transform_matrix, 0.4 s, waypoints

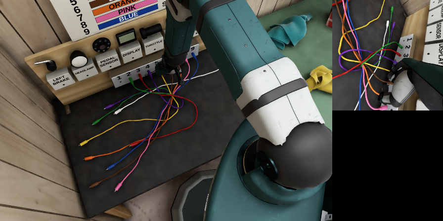R 431 -378 113, -27 -51 -82, 90 17 -40, 12, tips 18 28 106, 18 66 108, 6 43 74. Base. Camera 188 181 990, 21 -39 -90, -92 -39 -4
matrix: -0.345 0.899 -0.269 0.431 0.844 0.172 -0.507 -0.378 -0.410 -0.403 -0.819 0.113; gripper: 0.012; thumb: 0.018 0.028 0.106; index: 0.018 0.066 0.108; middle: 0.006 0.043 0.074
base: 0.000 0.000 0.000

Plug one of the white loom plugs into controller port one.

matrix: 0.074 0.937 -0.341 0.328 0.880 -0.222 -0.420 -0.473 -0.470 -0.269 -0.841 0.111; gripper: 0.013; thumb: 0.017 0.027 0.106; index: 0.017 0.066 0.108; middle: 0.006 0.043 0.075
